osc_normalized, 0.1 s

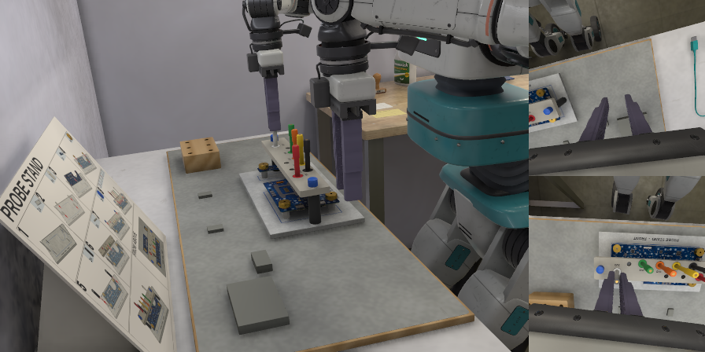R 425 -123 147, 0 0 -100, 0 100 0, 11. L 374 327 166, 0 0 -100, 0 100 0, 34. Base. Camera 550 1031 461, -7 -93 -35, -99 11 -9

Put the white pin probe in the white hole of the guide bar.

[0.000, 0.000, 0.000, 0.000, 0.000, 0.000, 1.00, 0.000, 0.000, 0.000, 0.000, 0.000, 0.000, 0.47, 0.000, 0.000, 0.000]
